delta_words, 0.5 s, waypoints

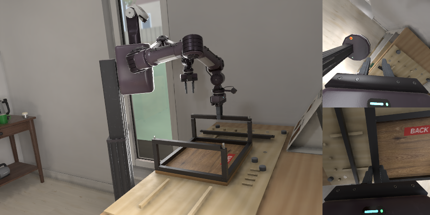R 287 388 1450, 0 100 0, -51 0 -86, 20. L 167 295 1826, -1 100 0, 100 1 1, 34. Base. Camera 564, -2 21 98, 100 9 0

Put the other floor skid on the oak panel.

R down 6 near 2 tipaway 0 close 20 L right 1 down 1 near 1 B500500500
